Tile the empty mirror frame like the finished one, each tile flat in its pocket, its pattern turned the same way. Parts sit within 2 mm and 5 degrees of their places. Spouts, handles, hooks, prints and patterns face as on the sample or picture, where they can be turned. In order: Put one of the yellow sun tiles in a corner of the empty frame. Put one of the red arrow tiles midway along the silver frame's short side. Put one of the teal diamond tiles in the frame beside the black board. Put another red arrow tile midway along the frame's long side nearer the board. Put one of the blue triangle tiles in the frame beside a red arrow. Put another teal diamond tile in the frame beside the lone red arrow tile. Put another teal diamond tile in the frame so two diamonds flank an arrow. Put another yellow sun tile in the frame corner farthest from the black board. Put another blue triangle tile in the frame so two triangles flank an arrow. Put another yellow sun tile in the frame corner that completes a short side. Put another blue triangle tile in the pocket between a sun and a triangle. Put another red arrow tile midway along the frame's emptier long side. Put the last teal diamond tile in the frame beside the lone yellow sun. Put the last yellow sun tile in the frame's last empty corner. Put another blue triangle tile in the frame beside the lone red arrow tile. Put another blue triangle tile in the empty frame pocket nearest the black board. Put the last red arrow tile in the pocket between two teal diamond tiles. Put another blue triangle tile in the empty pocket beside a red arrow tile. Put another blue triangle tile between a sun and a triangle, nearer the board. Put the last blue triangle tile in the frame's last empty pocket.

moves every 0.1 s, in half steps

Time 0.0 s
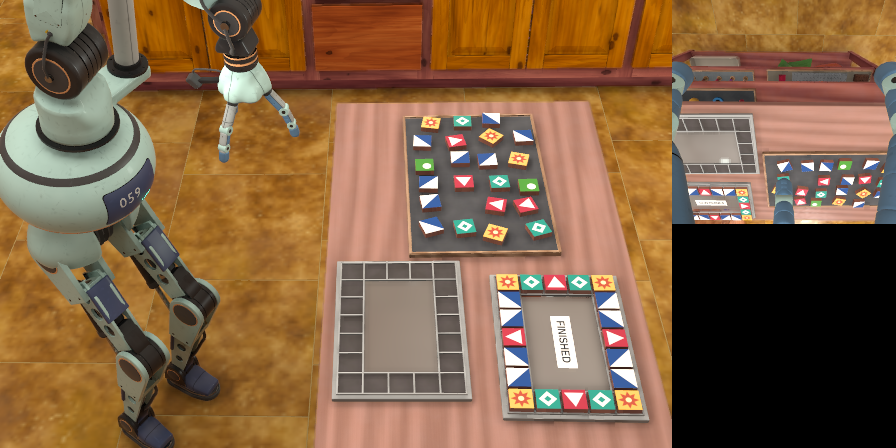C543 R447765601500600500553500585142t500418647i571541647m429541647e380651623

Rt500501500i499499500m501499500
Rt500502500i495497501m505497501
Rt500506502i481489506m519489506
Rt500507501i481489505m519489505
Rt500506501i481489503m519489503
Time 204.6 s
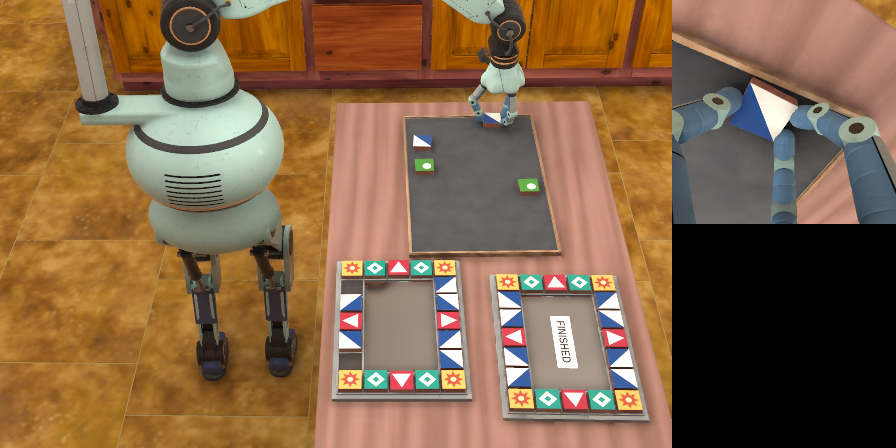C543 R579826683503600500599497489032t500456646i512507646m488507646e505716682

R500470498
R494468493500508500500
R488474486500518500500
R479476472500526500500
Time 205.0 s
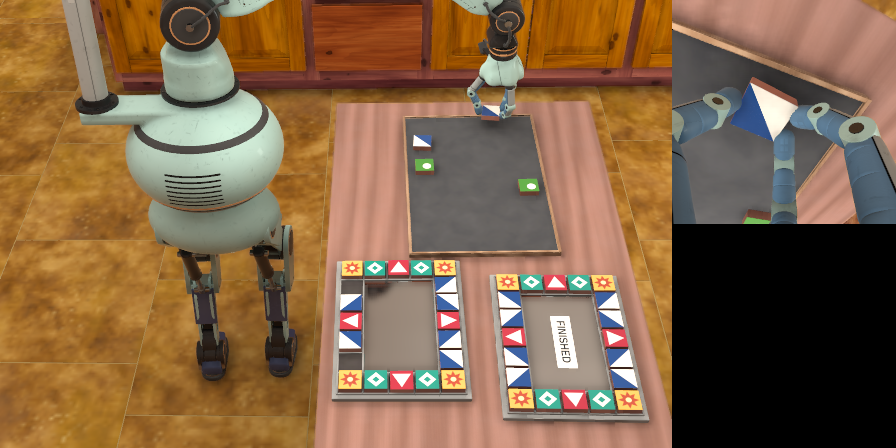C543 R578820681503600500598497480032t500456646i512507646m488507646e503710682

R471480460500534502500
R465484451500538502500
R460486446500538500500
R457488445500538500500
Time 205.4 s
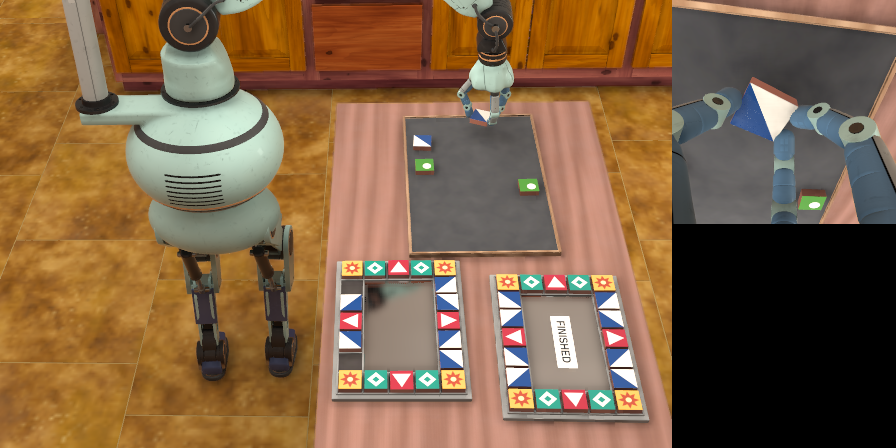C543 R570816670503600499589497454032t500456646i512507646m488507646e500701677

R457490443500538500500
R459492442499538502500
R459492442499538502500
R459494444500538500500
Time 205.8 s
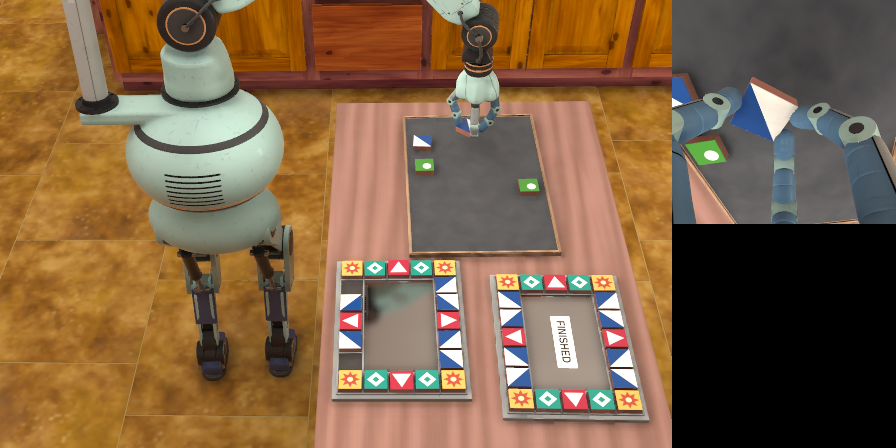C543 R560814658502600498572497430032t500456646i512507646m488507646e496694672

R457496443500540500500
R457496443500538500500
R457498443500538502500
R457498443500538502500
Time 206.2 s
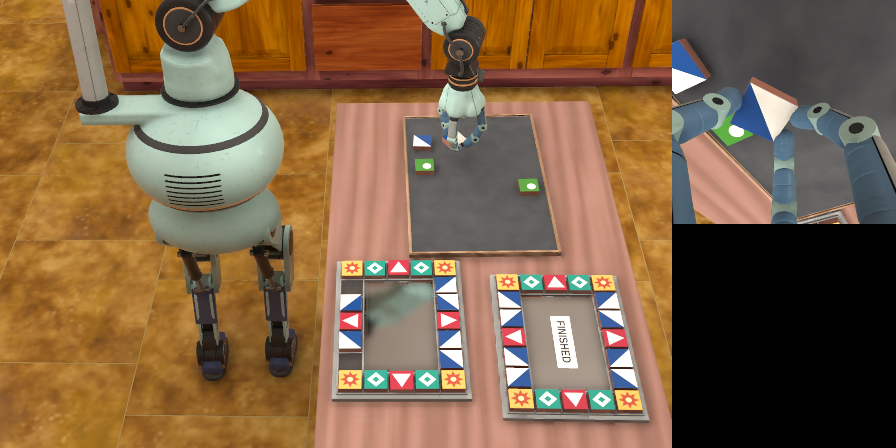C543 R551814645502600498548498413032t500456646i512507646m488507646e493688665

R459498442498538500500
R459498442498538500500
R457498443500538500500
R457500443500538500500
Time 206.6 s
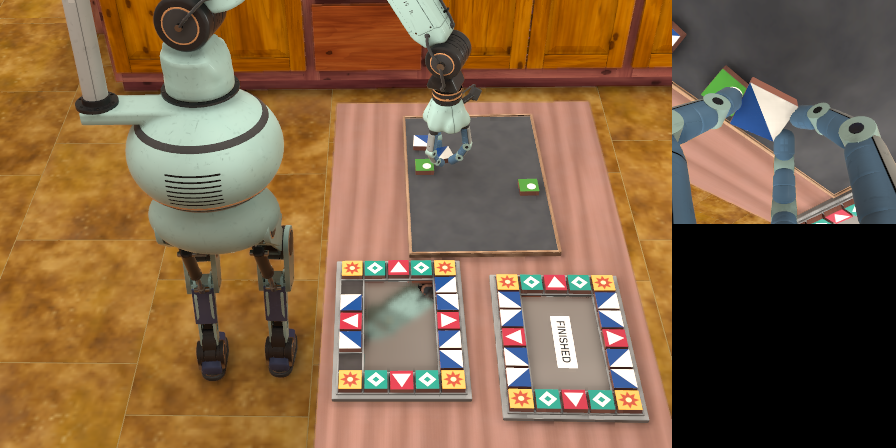C543 R541813633501600498521498402032t500456646i512507646m488507646e489685658

R457500443500538502500
R459500444500536502500
R459500444498536500500
R459500442498538500500
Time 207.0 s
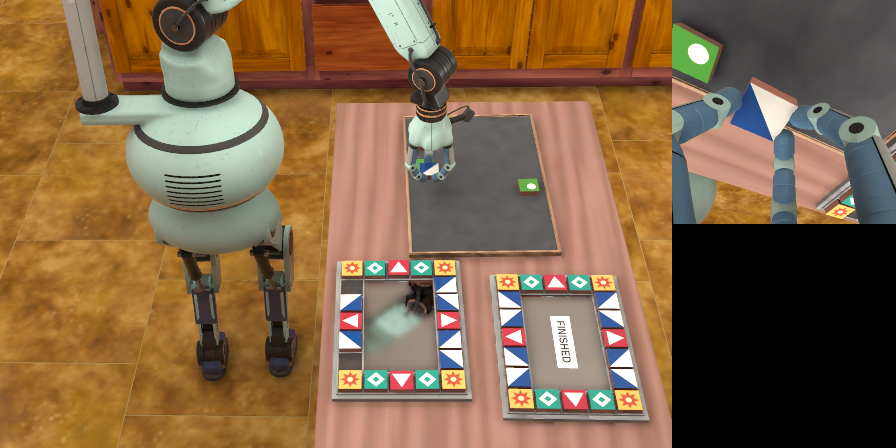C543 R532813620500600498493498400032t500456646i512507646m488507646e486682650

R457500443500538500500
R457502443500538500500
R459502442500538502500
R459502442499538502500
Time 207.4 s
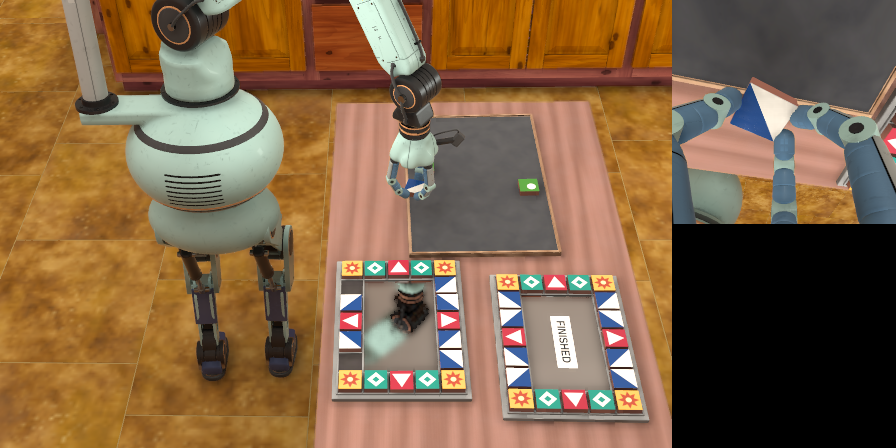C543 R523814607499600498464498407032t500456646i512507646m488507646e482681642

R457502443498538500500
R457504443500538500500
R457504443500538500500
R459504442500538500500
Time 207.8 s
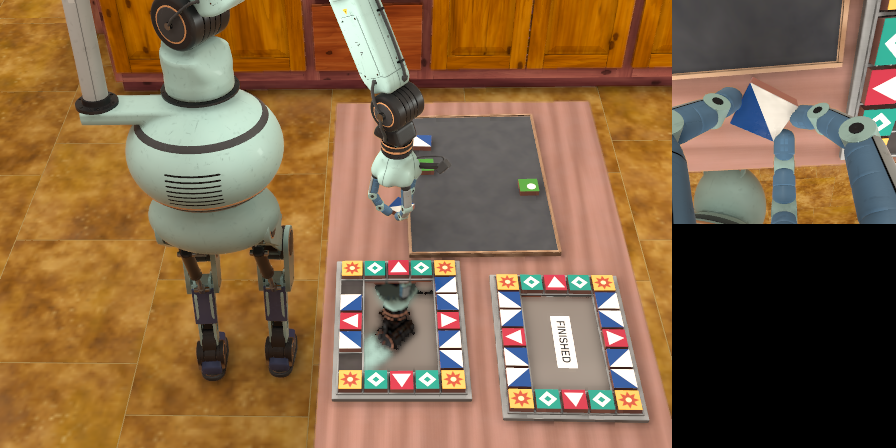C543 R513814595499600498439498421032t500456646i512507646m488507646e478681633

R457504443498538500500
R457506443499538502500
R457506445500538502500
R459506442500538500500
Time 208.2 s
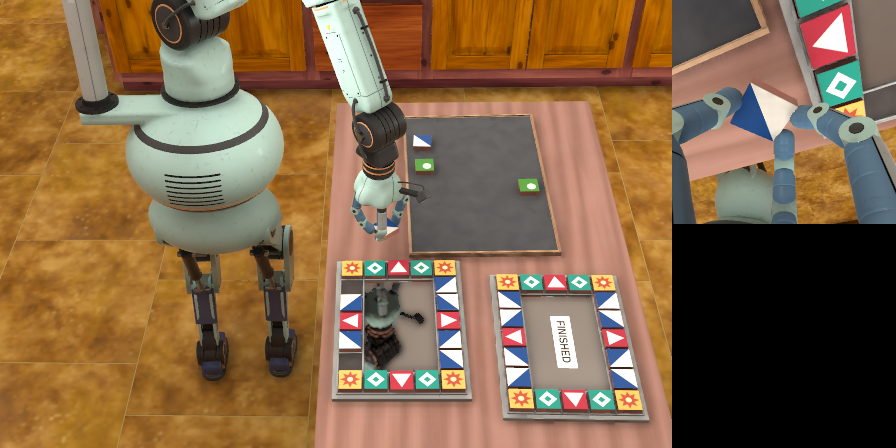C543 R504816582498600499418498442032t500456646i512507646m488507646e474682625

R459506442498538500500
R459508442498538500500
R457510443500538500500
R457510443500538500500
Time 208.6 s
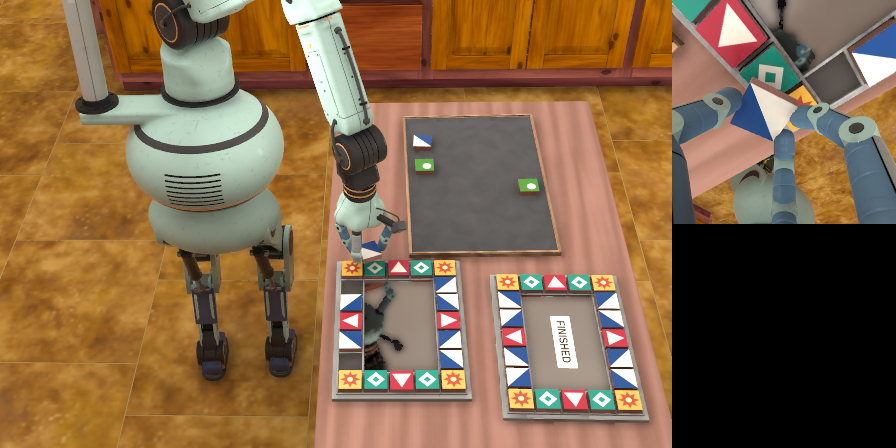C543 R495818570498600500405498468032t500456646i512507646m488507646e468685615

R459512444498538500500
R466514453498538500500
R472514464500536500500
R482514476500528500500
